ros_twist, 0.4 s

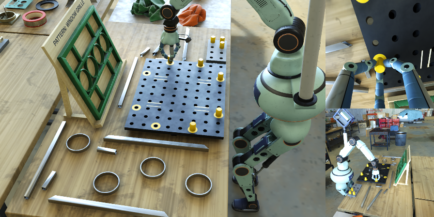R 484 -100 74, -1 1 -100, 68 73 1, 18, tips 0 -17 145, 15 9 145, -14 8 145. Base. Camera 292 1416 1098, 11 -74 -67, -99 -14 -1

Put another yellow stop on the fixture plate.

twist: {linear: {x: 0.001, y: 0.000, z: -0.015}, angular: {x: 0.00, y: 0.00, z: 0.00}}
gripper: {position: 0.024}
thumb: {thumb_x: 0.000, thumb_y: 0.000, thumb_z: 0.000}
index: {index_x: 0.000, index_y: 0.000, index_z: 0.000}
middle: {middle_x: 0.000, middle_y: 0.000, middle_z: 0.000}
cmd_vel: {linear: {x: 0.000, y: 0.000}, angular: {z: 0.000}}
